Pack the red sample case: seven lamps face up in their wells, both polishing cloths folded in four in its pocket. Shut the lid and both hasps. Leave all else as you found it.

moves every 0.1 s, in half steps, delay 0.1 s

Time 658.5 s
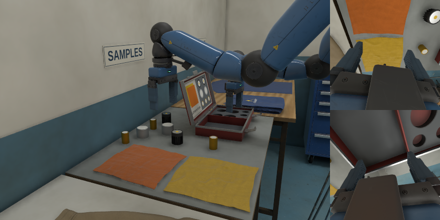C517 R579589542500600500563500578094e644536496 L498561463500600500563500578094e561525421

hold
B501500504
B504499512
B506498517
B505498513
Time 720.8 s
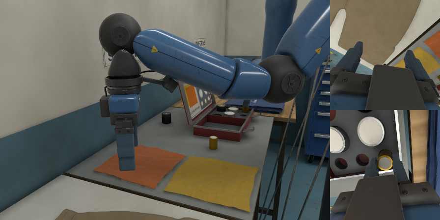C517 R608599590482598509545500589033e605542506 L480561369500600500494500600094e556525380

R500510500
R502510499
R502510499500502500500
R500510500
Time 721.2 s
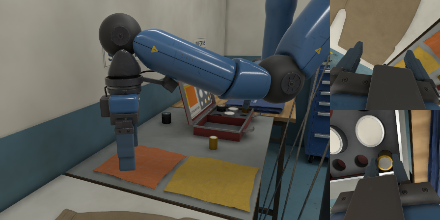C517 R608602590482598510546500589033e605542506 L480561369500600500494500600094e556525380

R500510500
R500510500
R500510500
R500506500
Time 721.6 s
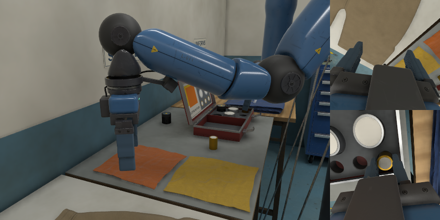C517 R608605590482598510546500589033e605542506 L480561369500600500494500600094e556525380

R500502500
hold
R500500500
hold
hold
R500500500500500500510
R500500500500500500505
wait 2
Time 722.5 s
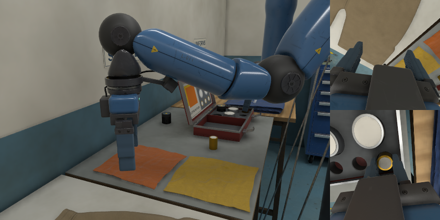C517 R608605590482598509546500589033e605542506 L480561369500600500494500600094e556525380

hold
hold
R502496499
R502488499
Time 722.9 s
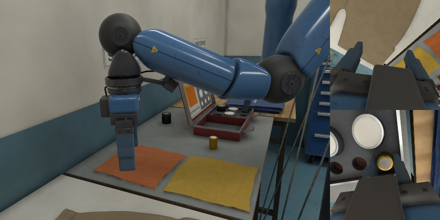C517 R608605590482598510546500589038e605542506 L480561369500600500494500600094e556525380

R500478500
R500470500
R500466500
R500468500
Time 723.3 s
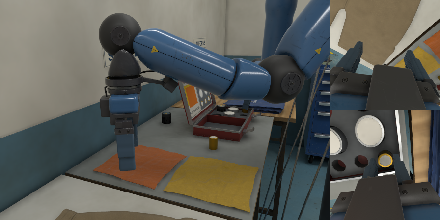C517 R608600590482598510546500589038e605542505 L480561369500600500494500600094e556525380

R500476500
R500488500
hold
hold
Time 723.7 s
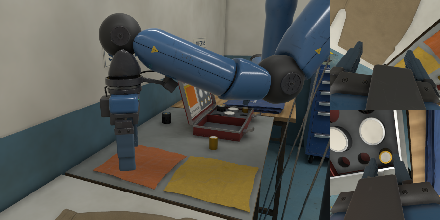C517 R608596590482598510546500589038e605542506 L480561369500600500494500600094e556525380

R479494495498500497503
R454488486497500495507
R430484474497502492500
R414482465495504489511
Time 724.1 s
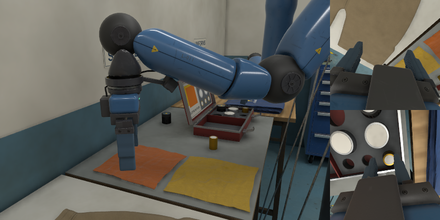C517 R601594588484598508546500589043e604543503 L480561369500600500494500600094e556525380

R408480457495504489500
R411484451494506492505
R417490441494508492500
R422494435494510492504
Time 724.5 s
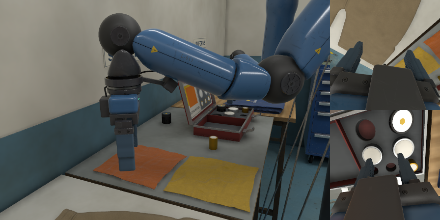C517 R581590578493600505550499587054e603543498 L480561369500600500494500600094e556525380

R425496428493512493500
R426496427493514493503
R428498423494516495500
R429498421495520496500
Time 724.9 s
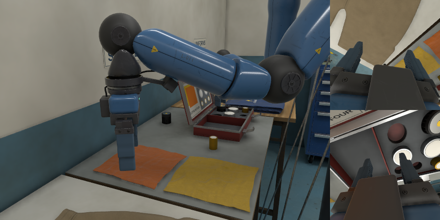C517 R564589563500600501558499581061e604543494 L480561369500600500494500600094e556525380

R435500419496522498500
R440500415498522501504
R446500411500524503500
R450500406500526503500
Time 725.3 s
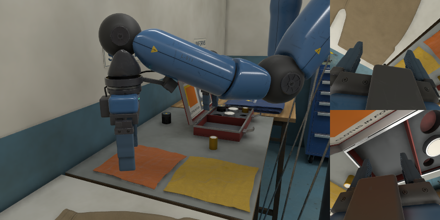C517 R550589545502600500571499571065e608543491 L480561369500600500494500600094e556525380

R450500406500530503500
R448500409500532503500
R442500419501534504500
R432500428502536503500
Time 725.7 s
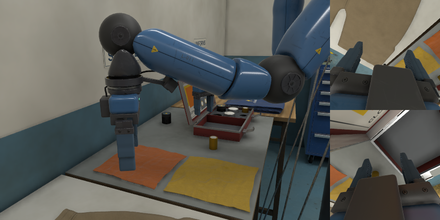C517 R539589525501600501585499553065e610543492 L480561369500600500494500600094e556525380

R422500442505536504500
R418500460506534505500
R423500478508534504500
R433500496510536503500
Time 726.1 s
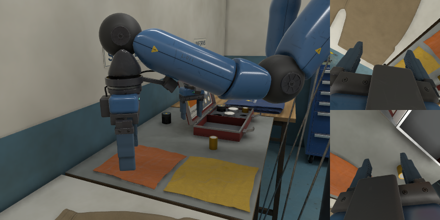C517 R522589514499600506596499528065e598543496 L480561369500600500494500600094e556525380

R443498516510534503500
R448498534510534503500
R446498548510534503500
R443496555511534502500
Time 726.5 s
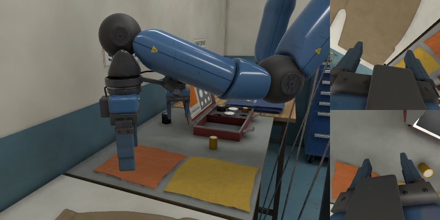C517 R509589519500599514600499502065e585541498 L480561369500600500494500600094e556525380

R440496557512534499500
R441498559510534497500
R447498557509534499500
R456498556509534499500
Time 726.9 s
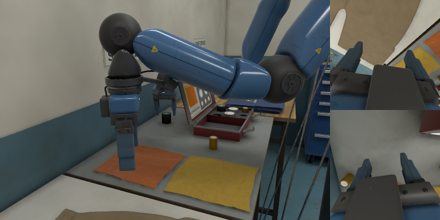C517 R496589532506598521597499475065e569536503 L480561369500600500494500600094e556525380

R469500564509534499500
R483502573507534500500
R500506586506534498500
R511508595505534497500
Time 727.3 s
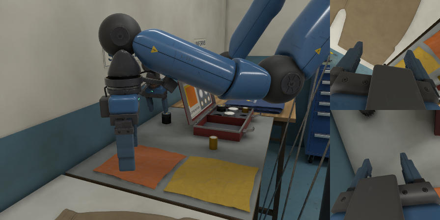C517 R491589547514596524587500451065e558529510 L480561369500600500494500600094e556525380

R518514598505534497500
R524520596506532498500
R527524584504524499500
R528526566503518498500
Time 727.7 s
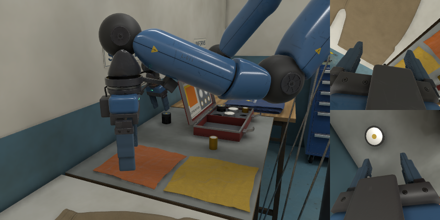C517 R496593568523595523572500430065e553523521 L480561369500600500494500600094e556525380

R522520545502510499500
R514512527500506500500
R508506511
hold
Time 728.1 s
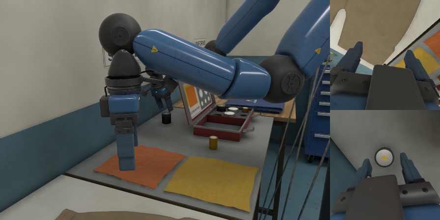C517 R500597577525594521566499425065e552520526 L480561369500600500494500600094e556525380

hold
hold
R500506500
R500512500
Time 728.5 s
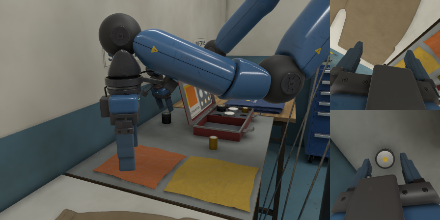C517 R500598577525594521566499425065e551520526 L480561369500600500494500600094e556525380

R500520500503500500500
R499528498
R497528500
R498524501
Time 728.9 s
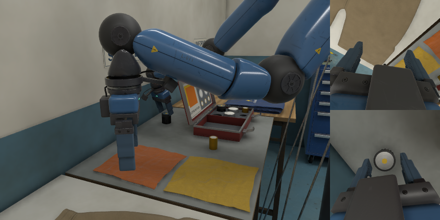C517 R500603577525594523566500425065e549518527 L480561369500600500494500600094e556525380

R500518500
R500510500
hold
R500502500
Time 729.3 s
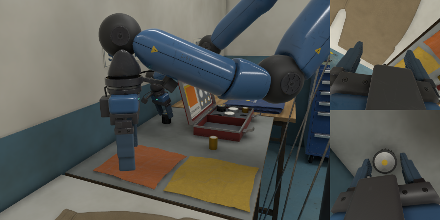C517 R500606577525594523566500425065e547516528 L480561369500600500494500600094e556525380

R500500500500500500479
hold
hold
hold
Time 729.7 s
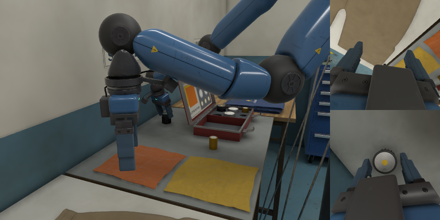C517 R499606577525594523566500425054e547515528 L480561369500600500494500600094e556525380

hold
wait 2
R500500500500500500493
R500500500500500500504
hold
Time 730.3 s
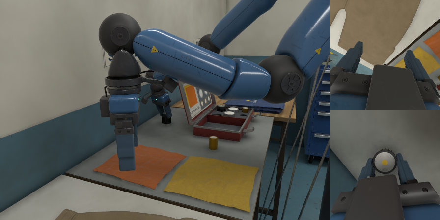C517 R499606577525594523566500425049e547515528 L480561369500600500494500600094e556525380

hold
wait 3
R500484497
R498466494
R493448480498498501500
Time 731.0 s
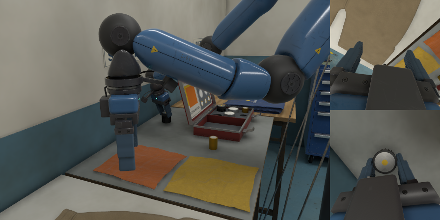C517 R499603576525594523566500425049e549518526 L480561369500600500494500600094e556525380

R487438460498494501500
R479446436498484501500
R474460418497474502500
R475474410497470502500
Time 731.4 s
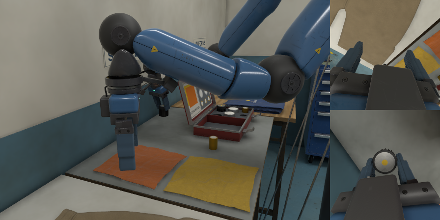C517 R495591564520595524575500434049e555526517 L480561369500600500494500600094e556525380

R480484406495468503500
R484490406495466503500
R493492407494466502500
R507494417492466503500
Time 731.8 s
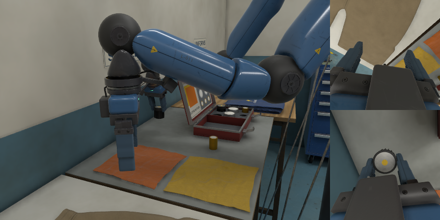C517 R491589543512596525589500455049e561531507 L480561369500600500494500600094e556525380

R519496427492466503500
R535500436492466503500
R550500440491466501500
R560500440490466500500
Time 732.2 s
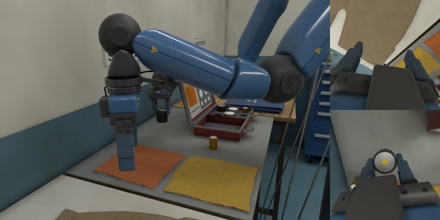C517 R498588528504598521598501480049e574538501 L480561369500600500494500600094e556525380

R564500438488466501500
R563502440488466501500
R561502447490466500500
R553500460490466497500
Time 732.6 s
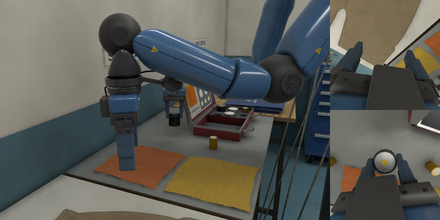C517 R511588515498599513600501506049e591542497 L480561369500600500494500600094e556525380

R547500474490466497500
R554500493489466498500
R565502515489466495500
R573500534491466494500
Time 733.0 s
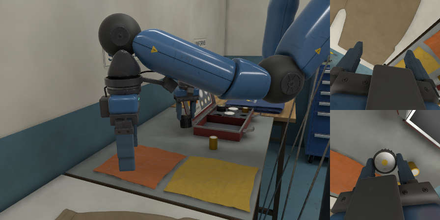C517 R524589513498600505595500532049e603543495 L480561369500600500494500600094e556525380

R575500547492466496500
R571500558496466498500
R564500565499464498500
R554498572500464497500
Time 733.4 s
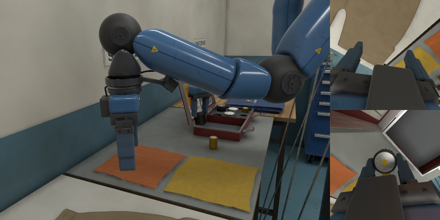C517 R539589524499600500583501556049e612542491 L480561369500600500494500600094e556525380

R547498580502464499500
R544496586502466499500
R542496590502468499500
R543498592502470499500
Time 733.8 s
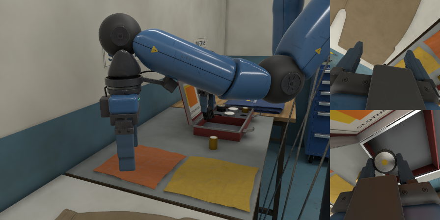C517 R550588542499600499565501576049e609543490 L480561369500600500494500600094e556525380

R545500591504474502500
R543500592509478509500
R542502590514482517500
R539504585517484524500
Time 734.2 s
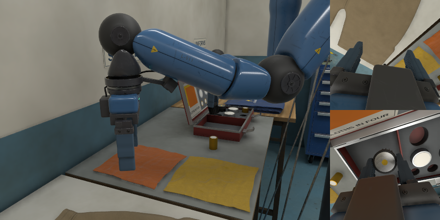C517 R559589562491600504551501586049e605543492 L480561369500600500494500600094e556525380

R535508581517488527500
R531514571515492524500
R526518560514496520500
R515520541509500513500
